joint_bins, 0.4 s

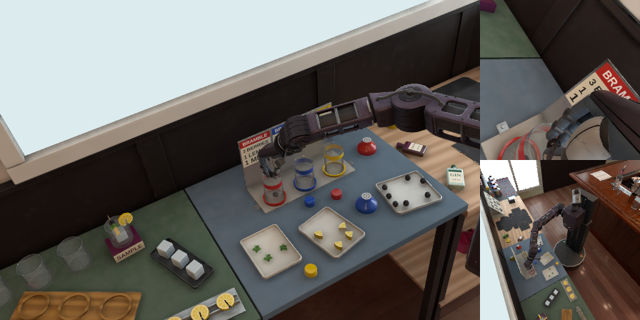R joints 87 6 -102 52 -114 51 -129, 670 29 104, 0 0 -100, 99 15 0, 7, tips 13 28 105, 20 47 106, 6 49 105, -8 34 52, -18 33 47. Torso joints 552. Base. Camera -58 633 966, 63 -44 -64, -66 -74 -14

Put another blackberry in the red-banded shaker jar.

128 128 128 128 128 128 128 31 128 122 130 129 132 129 128 131 129 128 128 128 128 128 128 128 128 128 128
